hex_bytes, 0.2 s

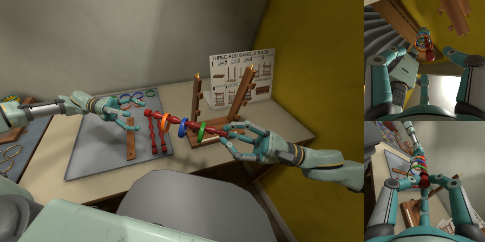R 126 305 222, -93 -4 36, 36 -26 90, 19, tips 0 -18 145, 15 9 146, -15 9 146. L -164 331 323, 96 -1 -30, 29 -19 94, 85, tips 0 50 146, 44 -25 147, -44 -25 147. Base. Head 12 48. Camera 552, 0 75 67, 100 0 0

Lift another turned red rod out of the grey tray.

7FA80C7E3800800800F798008277E77E77F27D98277E67D97FE80A81A80080080065F80080080080080080080080080087E7358C1800800
